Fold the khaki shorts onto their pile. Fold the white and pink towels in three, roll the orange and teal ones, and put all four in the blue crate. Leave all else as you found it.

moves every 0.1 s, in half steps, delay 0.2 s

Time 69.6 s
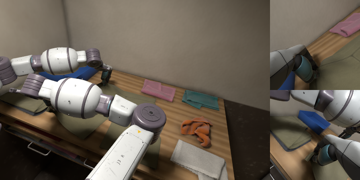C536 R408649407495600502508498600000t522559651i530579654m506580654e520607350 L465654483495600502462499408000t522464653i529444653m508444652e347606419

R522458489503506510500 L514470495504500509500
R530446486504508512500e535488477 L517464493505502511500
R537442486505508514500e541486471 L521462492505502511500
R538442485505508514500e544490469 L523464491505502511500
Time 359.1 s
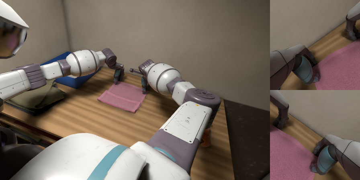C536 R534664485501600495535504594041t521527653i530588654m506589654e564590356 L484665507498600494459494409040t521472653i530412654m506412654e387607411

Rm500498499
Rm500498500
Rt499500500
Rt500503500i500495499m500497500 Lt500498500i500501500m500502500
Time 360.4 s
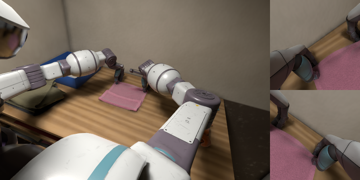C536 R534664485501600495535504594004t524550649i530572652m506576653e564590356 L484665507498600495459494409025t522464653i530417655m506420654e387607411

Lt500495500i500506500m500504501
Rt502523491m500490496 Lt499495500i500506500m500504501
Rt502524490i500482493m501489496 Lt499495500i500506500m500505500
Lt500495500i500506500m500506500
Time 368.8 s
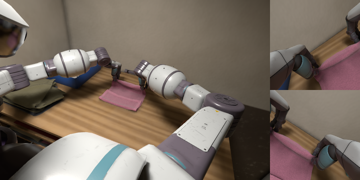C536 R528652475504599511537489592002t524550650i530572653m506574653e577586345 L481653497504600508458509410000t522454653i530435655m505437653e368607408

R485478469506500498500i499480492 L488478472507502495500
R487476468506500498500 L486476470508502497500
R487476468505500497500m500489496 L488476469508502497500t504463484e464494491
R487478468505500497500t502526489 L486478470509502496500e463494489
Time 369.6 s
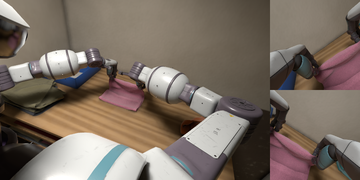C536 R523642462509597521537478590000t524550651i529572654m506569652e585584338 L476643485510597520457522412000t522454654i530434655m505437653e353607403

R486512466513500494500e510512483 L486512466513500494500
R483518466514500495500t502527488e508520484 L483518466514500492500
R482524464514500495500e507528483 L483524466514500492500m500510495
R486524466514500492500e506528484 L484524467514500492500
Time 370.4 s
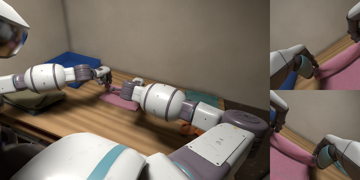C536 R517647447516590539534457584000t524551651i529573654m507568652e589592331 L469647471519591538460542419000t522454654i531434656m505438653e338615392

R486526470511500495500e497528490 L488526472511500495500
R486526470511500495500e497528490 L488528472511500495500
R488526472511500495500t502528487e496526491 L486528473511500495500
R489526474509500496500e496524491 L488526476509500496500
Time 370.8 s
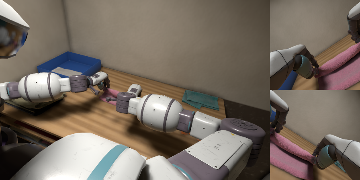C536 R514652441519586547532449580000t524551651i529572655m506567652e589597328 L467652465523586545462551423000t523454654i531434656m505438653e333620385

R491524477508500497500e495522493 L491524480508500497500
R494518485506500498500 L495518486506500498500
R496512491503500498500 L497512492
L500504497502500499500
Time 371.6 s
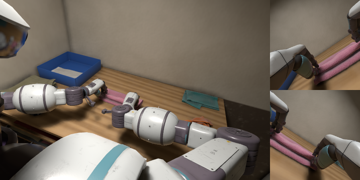C536 R511658434522581554530441575000t523551651i528573655m506567653e588604326 L464659459526581552464559427000t523453654i531434656m505438653e329626378

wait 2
R500500500502500499500 L500500500502500499500
R502500499504500499500 L497502500504500499500
R503504498504500499500 L495504496506500498500
R503504498506500498500 L495502496505500497500
R504502499505500497500 L497502495505500497500
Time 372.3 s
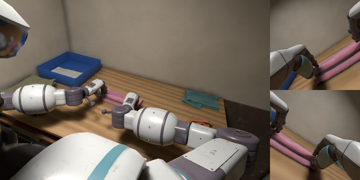C536 R511658434522580555530440574000t523551651i528573655m506567653e588604326 L464659459526580553465560428000t523453654i531434656m505438653e328626378

R504502499503500498500 L496502498
hold
hold
hold
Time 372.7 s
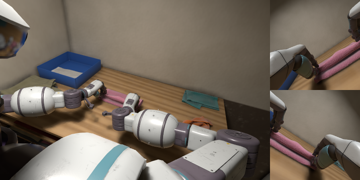C536 R512658434524578558529438573000t523551651i528573655m506567653e588605325 L463659458528578556466562430000t523453654i531434656m505438653e327627376

Rt501522490i501480492m500496498 Lt503469487i497521491m501505497
Rt499499499i501500498m500512501 L500500500t500494497i499498499m501487501
Rt498471503i501522500m500524502 Lt500523500i500477501m501470502
Rt497461502i500525500m500529501 Lt501534500i503465499m501465501
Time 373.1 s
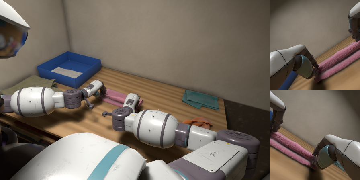C536 R512658434524578558529437572000t524551651i529573655m506567653e588605325 L463659458528578556466563430000t522453653i529434656m505438653e327627376

Rt498462501i500530500m500522501 Lt500538500i502466498m501473500
Rt499481499i500515499m500515500 Lt500520499i501481498m500484499
Ri500507500 Lt500512499
Rt500495500 Lt500510500
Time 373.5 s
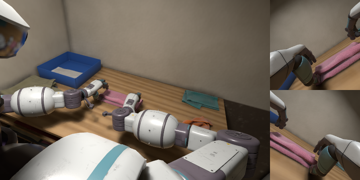C536 R513658434524578558529437572062t521517653i530600655m506598654e588605325 L463658459528578556466563430060t522481653i529399655m506401654e327627376

Lt500511500
Rt500494501i500499500 Lt499511500i500501500
Rt500494501 Lt499511500
Rt500493501 Lt499512500
Rt500492500
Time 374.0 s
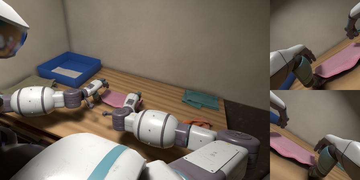C536 R512658434523578558529437572067t521516653i530604655m506603654e588605325 L463658458528578556466563430067t522484652i530396654m506396654e327627376

R497504500 Lt499512500
R499504498t500491500 L499506498t499512500
R499502498t500491500 Lt499513500
R498502497t500490500 L498504497
R497502495 L498504497
R495500493 L497504492t500512500
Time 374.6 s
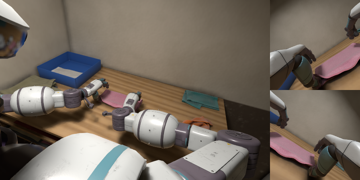C536 R512658434524578558529437572069t522514653i530603655m506603654e588605324 L463658458528578556466563430069t521486653i530397654m506396654e327627376

R494498487t499491499 L494502485
R489496478498500501500e502496499 L491500477498500501500
R486494470496500501500e503492498 L489496471497500502500t500509500
R489490474494500502500t500496500e503492498 L492494471495500503500
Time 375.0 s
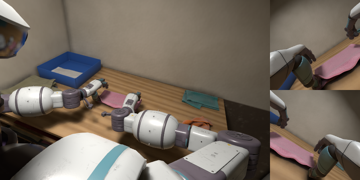C536 R511657432523578558529438572073t521510653i530603655m506603654e588605324 L462657456528578556466562430072t521490653i530397654m506396654e326627375

R492488481492500503500t500502500 L494492477492500503500t500505500
R495488489491500504500t501506501 L497490485491500504500t500501500
R498486497491500504500t501507500 L498488494491500504500t501499500
R501486502489500505500 L500488497489500505500t501495500e502476520
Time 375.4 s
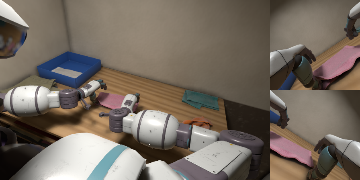C536 R509655427522581554530442575076t521506653i530603655m506603654e589604323 L460656451526581553465559427079t521496653i530397654m506396654e324624375

R501486502486500505500 L500486500486500508500t500493500
R500484500483500507500 L503482500484500509500t500493500
R498482501481498508500 L502484499481500508500
R500482503480498509500e506466505 L503484500480498509500
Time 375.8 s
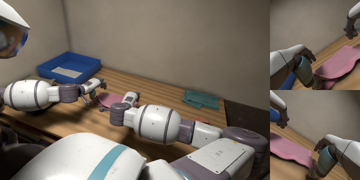C536 R509653426519586547532449580070t522512653i530603655m506603654e590601324 L460653450522586545462551422074t521491653i530397654m506396654e324620378

R501482504479498508500 L502482503478498511500
R502484503480500507500 L502482503480498509500
R501492502485500506500 L501490502486500508500
R501494502491498504500 L502494499493500505500
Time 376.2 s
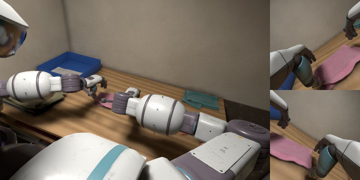C536 R509649426514592536534461586070t522512653i530603655m506603654e591595325 L460650449517592535460538417071t521488653i530397654m506396654e327615384

L500496500497500502500
R500498500
hold
hold
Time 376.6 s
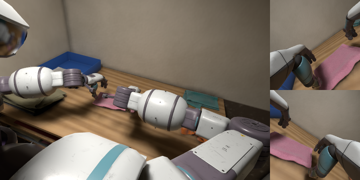C536 R509648426511595529534469589070t522512653i530603655m506603654e592593325 L460648449513595528459531414071t521488653i530397654m506396654e329613386

hold
R501500504498500501500t500499500i500502500m500502500 L500500500497498500500t500502500i500497500m500498500
R501502509497498502500t500498500m500503500 L501500502496496501500
R504502519494494502500i500502500 L502502506492494503500
R507502527491490504500 L501504509489490505500
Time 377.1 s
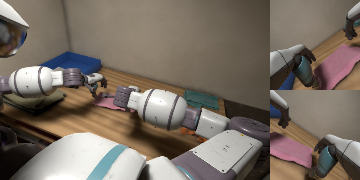C536 R509648427511595528534470589071t522512653i530603655m506603654e592593326 L460649449513595527460530414071t521488653i530397654m506396654e329613386

R506502533489488505500i500501500e503478508 L501504509487488506500
R507506534486486505500 L503506508486488505500
R506508533486486505500 L501508509486488505500
R505506531486488505500 L501506509486488505500
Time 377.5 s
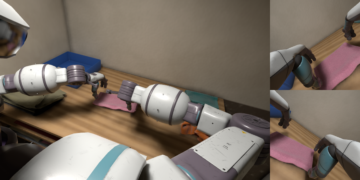C536 R510649432507597522528477593074t522511653i530605655m506606654e592590327 L460649451508598520465522409075t521490653i530394654m506395654e333614389

R502510528488490504500 L500510507487490506500e525496514
R501512526491490504500 L502512506489490505500e522496514
R502512523491490504500 L503512508490492503500
R501516519491490504500 L503516505490492503500
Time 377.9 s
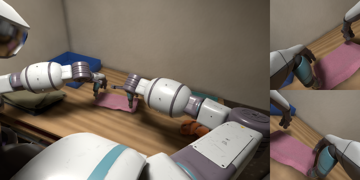C536 R510651438503599512520487597075t522511653i530606655m506606654e591587329 L460651452503599511472511405075t521490653i530394654m506395654e338614392

R501516519492490503500 L502516506491492504500
R502520516494492502500 L502522503492494503500
R501522512494494502500 L500526503494496502500
R499520508496494501500 L500522503494496502500
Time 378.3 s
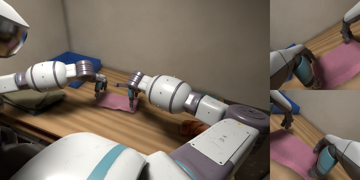C536 R510654442501600506514494599075t522511653i530606655m506606654e589586332 L461654453501600504477505403075t521490653i530394654m506395654e342615394

R498516504497496500500e496496508 L501516502
R500512503497498500500e496496505 L501510502498498501500
hold
L500500500
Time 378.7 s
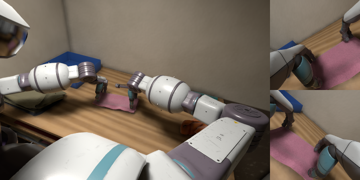C536 R510658444500600502510498600075t522511653i530606655m506606654e588586333 L461659453500600500480500402075t521490653i530394654m506395654e344617394

hold
hold
hold
hold
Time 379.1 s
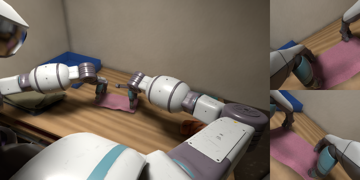C536 R510658444500600502509498600075t522511653i530606655m506606654e587586334 L461659453500600500480500402075t521490653i530394654m506395654e344617394

R500502500 L500502500
R500504500 L500504500
R500510500 L500508500
R500512500 L500512500
R500514500 L500514500
R500512500 L500514500
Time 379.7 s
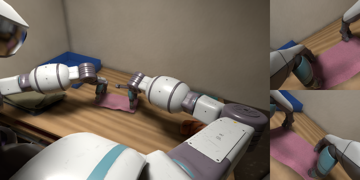C536 R510659444500600502509498600075t522511653i530606655m506606654e587587334 L461660453500600500480500402075t521490653i530394654m506395654e344617394

R500510500 L500510500
R500508500 L500508500
hold
hold
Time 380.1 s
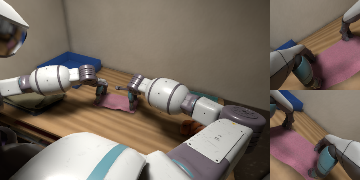C536 R510662444500600502509498600075t522511653i530606655m506606654e587588334 L461663453500600500480500402075t521490653i530394654m506395654e344618394

hold
R500504500t500505500i500496500m500497500 Lt500497499i500504500m500503500
Rt500506500i500495500m500495500 L500504500t500495499i500506500m500505500
R500504500 Lt500495500
Rt500505500i500495500m500495500 Lt500495500i500505500m500505500
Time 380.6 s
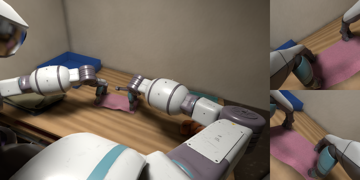C536 R510662444500600502510498600075t522511653i530606655m506606654e587589334 L461663453500600500480500402075t521490653i530394654m506395654e344618394

Rt500504500i500495500m500495500 Lt500495500i500505500m500505500
Rt500504500i500495500 Lt500496500i500505500
Rt500503500i500495500m500495500 Lt500496500i500505500m500505500
Rt500504500i500495500m500495500 Lt500496500i500505500m500505500
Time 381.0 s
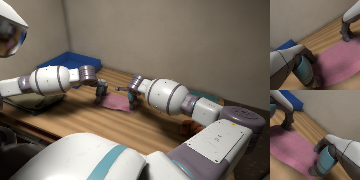C536 R510662444500600502509498600064t522517653i530601655m506601654e587589334 L461663453500600500480500402065t521485653i530400654m506400654e344619393

Ri500495500 Lt500496500i500505500
Rt500503500i500495500m500495500 Lt500496500i500505500m500504500
Rt500503500i500495500m500496500 Lt500496500i500505500m500504500
Rt500503500i500495500m500496500 Lt500496500i500505500m500504500
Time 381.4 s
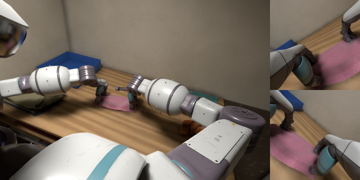C536 R510662444500600502509498600054t522521653i530595655m506596654e587589334 L461663453500600500480500402054t521481653i530406654m506406654e344619393

Rt500504500i500495500m500496500 Lt500496500i500505500m500504500
Ri500494499m500496500 Lt500496500i500505500m500504500
Rt500504500i500494499m500496500 Lt500496500i500505500m500504500
Rt500504500i500495500m500496500 Lt500496500i500505500m500504500
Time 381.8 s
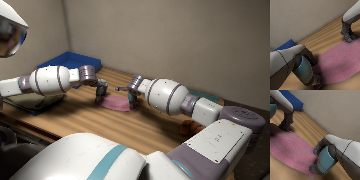C536 R510662444500600502509498600048t522523653i530591655m506592654e587589334 L461663453500600500480500402047t521478653i530411655m506409654e344619393

Rm500496500 Lt500495500i500505500m500504500
Rt499504500i500496500m500496500 Lt500495500i500505500m500504501
Rt499504500i500495500m500496501 Lt500495500i500505500m500504501
Rt500505500i500494500m500496501 Lt500495500i500506500m500504500
